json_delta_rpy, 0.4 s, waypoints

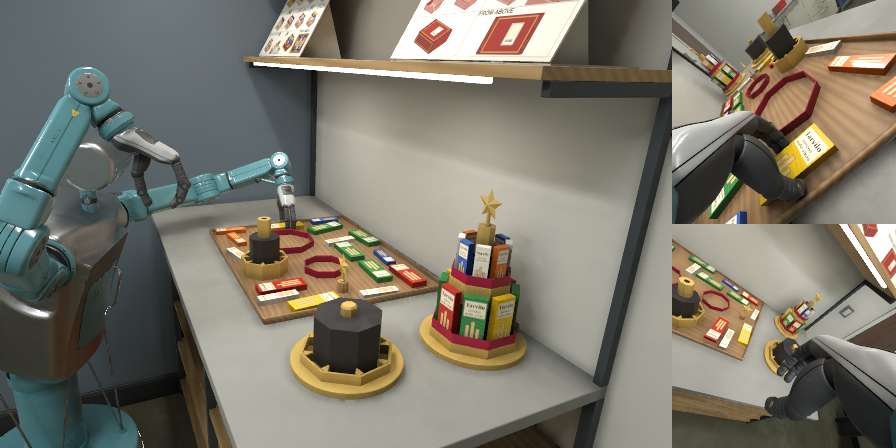R 464 -326 309, 0 0 -100, 100 0 0, 35, tips 15 22 124, 21 71 125, 4 71 125. L 675 375 20, 0 0 -100, -34 94 0, 52, tips 16 -13 125, 21 -81 126, 4 -80 125. Base. Camera 726 -1229 568, 7 94 -32, 100 -7 3

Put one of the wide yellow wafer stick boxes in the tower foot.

{"right": {"thumb": {"thumb_x": -0.2, "thumb_y": 0.4, "thumb_z": 0.1}, "index": {"index_x": 0.0, "index_y": -0.1, "index_z": -0.1}, "middle": {"middle_x": 0.0, "middle_y": 0.2, "middle_z": 0.1}}, "left": {"position": {"x": 0.0, "y": 0.0, "z": -0.1}, "grip": 0.42, "thumb": {"thumb_x": 0.1, "thumb_y": -5.9, "thumb_z": 0.0}, "index": {"index_x": 0.0, "index_y": 8.9, "index_z": 0.0}, "middle": {"middle_x": 0.0, "middle_y": 8.0, "middle_z": 0.0}}}
